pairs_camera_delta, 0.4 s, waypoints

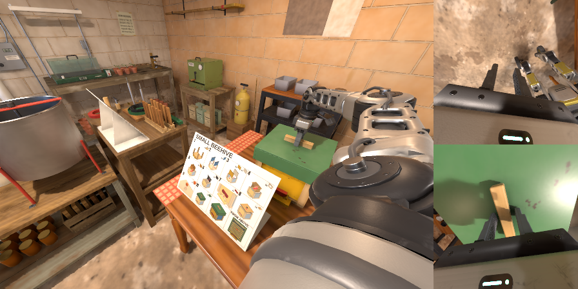R 367 -14 713, 0 81 58, -64 45 -63, 39. L -397 240 211, 0 81 58, 99 -7 9, 34. Base. Head -46 36. Camera 646, 0 -81 -58

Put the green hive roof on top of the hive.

R: position x=-1 y=-9 z=-7 rotation rx=+0.1 ry=+0.0 rz=+0.0 grip=+1 | L: position x=+0 y=+0 z=+0 | base forward=+0 left=+0 turn_left=+0.0
